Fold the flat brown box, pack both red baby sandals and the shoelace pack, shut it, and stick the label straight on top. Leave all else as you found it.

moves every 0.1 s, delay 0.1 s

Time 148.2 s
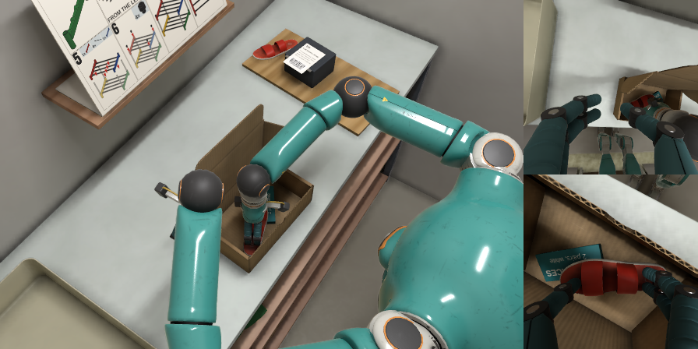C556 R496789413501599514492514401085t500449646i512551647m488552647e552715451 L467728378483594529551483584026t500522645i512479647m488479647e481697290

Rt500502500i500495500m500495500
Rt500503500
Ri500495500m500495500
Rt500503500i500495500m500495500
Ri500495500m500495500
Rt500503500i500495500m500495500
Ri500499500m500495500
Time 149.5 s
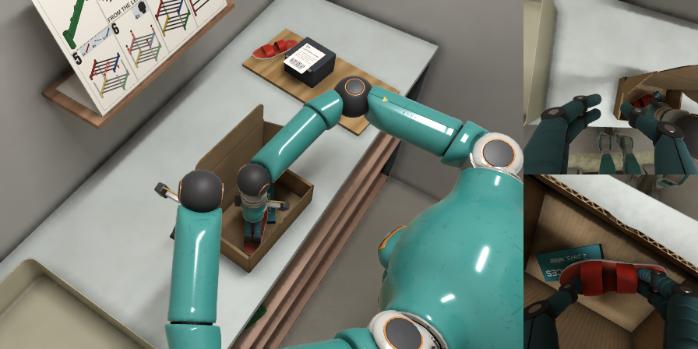C556 R497789413501599514492514401069t500455646i512542646m488541646e552715452 L467728378483594529551483584026t500522645i512479647m488479647e481697290

R498493500500499500500t500514498i500488499m500488499
R496491500498497500500t500514499i500488499
R492493500496492500500i500488499m500487499
R490497500494488500500m500489499
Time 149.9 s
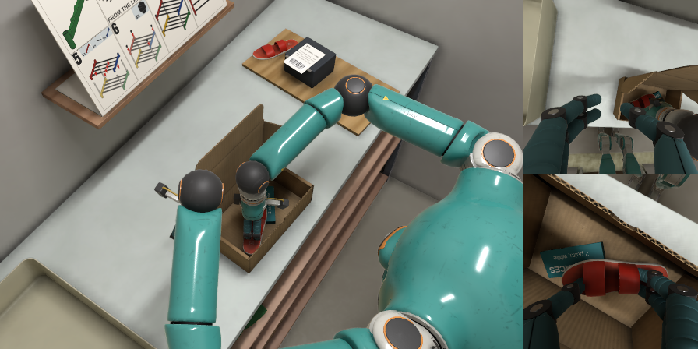C556 R496787413501599513494513401062t500459645i512538646m488538646e552714452 L467728378483594529551483584026t500522645i512479647m488479647e481697290

R489500500493486500500
R489500500493485500500
R491501500495489500500
R494500500497493500500
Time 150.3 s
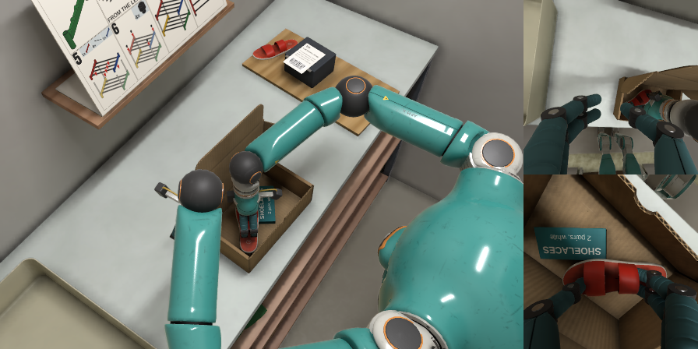C556 R491786413500600503514503401061t500459646i512537647m488537647e552716453 L467728378483594529551483584026t500522645i512479647m488479647e481697290

R497500500
hold
R500500500500500500500
hold
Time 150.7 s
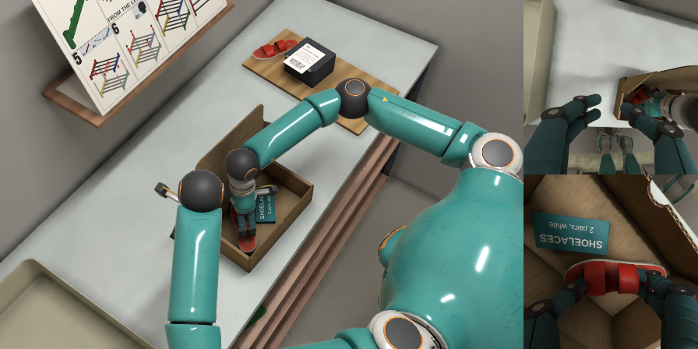C556 R490786413500600500520500402059t500460646i512537647m488536647e552717452 L467728378483594529551483584026t500522645i512479647m488479647e481697290

R500500500
R500501500
R500503500
R500506500
R500508500
R500509500
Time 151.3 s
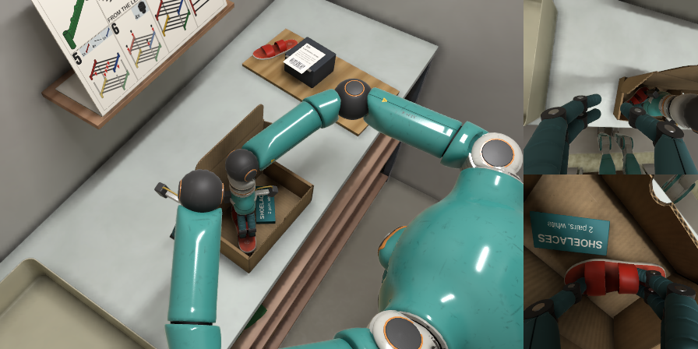C556 R489788413500600500520500402059t500460646i512537647m488536647e552718452 L467728378483594529551483584026t500522645i512479647m488479647e481697290

R500509499
R500506499
R500503500
hold
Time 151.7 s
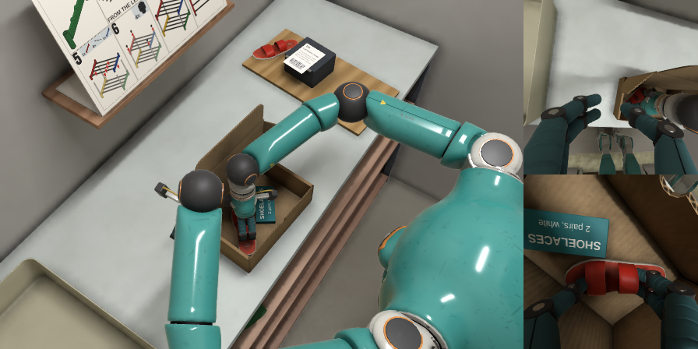C556 R490791413500600500520500402059t500460646i512537647m488536647e552720452 L467728378483594529551483584026t500522645i512479647m488479647e481697290

R500501500
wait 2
Rt500510499i500493499m500493499
R500499500t500503500i500498500m500498500
Rt500499500i500501500m500501500
Rt500498500i500502500m500502500
Rt500497500i500503500m500503500
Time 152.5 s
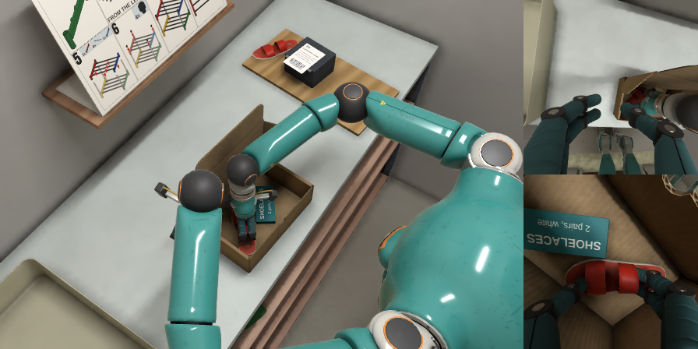C556 R489791413500600500520500402062t500459646i512538647m488537647e552720452 L467728378483594529551483584026t500522645i512479647m488479647e481697290

Rt500496500i500504500m500504500
Rt500488500i500514500m500515500
R500499500i500516499m500517499
R500497500t500493499i500513499
